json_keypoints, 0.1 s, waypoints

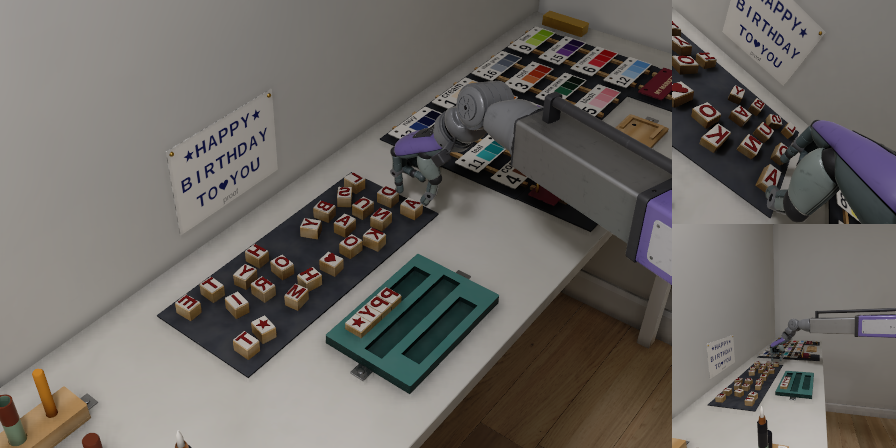R 828 -79 852, 0 0 -100, 99 15 0, 18, tips 15 22 122, 15 73 123, 6 36 87, -9 31 78, -19 32 70. Base. Camera 38 776 1743, 58 -51 -64, -67 -74 -2
{"arm": {"points": [828.4, -79.0, 971.6, 809.2, -81.8, 851.7, 846.7, -76.0, 851.5], "thumb": [15.2, 21.8, 121.9], "index": [15.2, 72.9, 123.2], "middle": [6.2, 36.5, 86.8], "ring": [-8.6, 31.2, 78.4], "little": [-18.6, 32.1, 70.2]}, "base": [0.0, 0.0, 0.000]}

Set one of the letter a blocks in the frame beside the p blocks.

{"arm": {"points": [828.0, -79.6, 952.9, 809.1, -82.4, 833.0, 846.1, -76.7, 832.9], "thumb": [15.1, 21.2, 121.9], "index": [15.2, 73.4, 123.0], "middle": [6.1, 36.4, 85.8], "ring": [-8.6, 31.2, 77.8], "little": [-18.3, 32.2, 70.4]}, "base": [-0.5, 0.6, 0.000]}
